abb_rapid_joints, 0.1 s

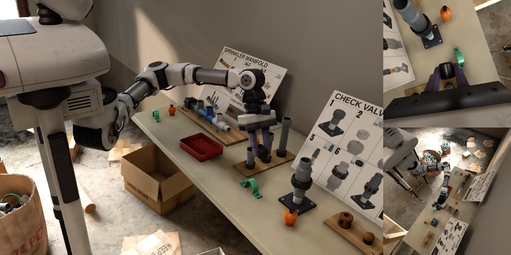R joints -40 97 79 108 68 77 29, 684 -207 122, -5 -40 -91, -99 13 0, 32. Torso joints 519. Base. Camera 38 -832 664, 47 75 -47, 85 -52 1
MoveAbsJ [-40.1,97.0,79.3,107.6,68.5,76.7,29.2], vmax, fine, tool0;
g_MoveTo 32.0;
Set_torso [518.9];
Set_base [0.0,0.0,0.0];

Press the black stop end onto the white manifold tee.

MoveAbsJ [-44.5,97.3,77.6,105.1,66.6,80.2,34.0], vmax, fine, tool0;
g_MoveTo 22.0;
Set_base [-0.1,0.0,0.0];
